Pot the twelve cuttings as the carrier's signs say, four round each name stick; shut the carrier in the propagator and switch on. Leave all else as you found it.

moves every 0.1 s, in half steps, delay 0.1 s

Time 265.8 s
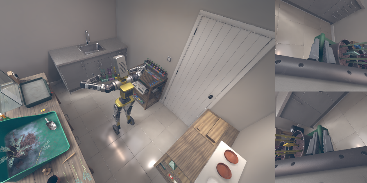C547 R454825666438555556578550537011e555769641 L371825626497556583578450537012e357767510

B553496431
R501498497 B550497434
L499494496 B548498438
B545498443
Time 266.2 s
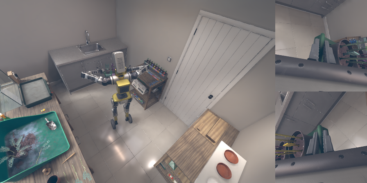C547 R471825689450555567584550521011e564769643 L381825667513556582584450520012e344767557

L497496497 B541498447
B538498451
B534498455
B531499460
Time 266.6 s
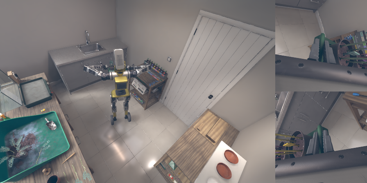C547 R486825704461555574586550507011e571769644 L393825696526556579586450507012e340767594

R501498497 B527499465
R499496498 B523500470
B519500475
L497496497 B516500480
